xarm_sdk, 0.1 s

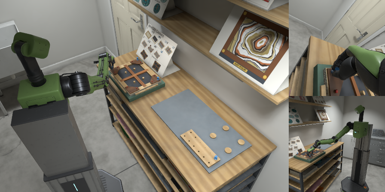R 707 -378 90, 5 -15 -99, 95 -29 9, 1, tips 15 38 124, 24 54 126, 6 53 125, -10 42 57. Base. Camera -918 -293 1294, 70 -15 -70, -26 -96 -6
arm.set_servo_cartesian([707.4, -377.8, 90.3, 174.6, 7.3, 72.3])
arm.set_gripper_position(6)
arm.move_thumb(15.1, 37.9, 124.5)
arm.move_index(24.0, 53.8, 125.5)
arm.move_middle(6.2, 53.4, 125.1)
arm.move_ring(-9.9, 42.3, 57.3)
base.move(0.0, 0.0, 0.0)

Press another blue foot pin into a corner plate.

arm.set_servo_cartesian([707.4, -378.0, 93.1, 174.9, 7.1, 72.5])
arm.set_gripper_position(0)
arm.move_thumb(15.7, 46.5, 121.7)
arm.move_index(23.3, 49.6, 123.7)
arm.move_middle(5.9, 49.5, 123.9)
arm.move_ring(-9.9, 42.3, 57.2)
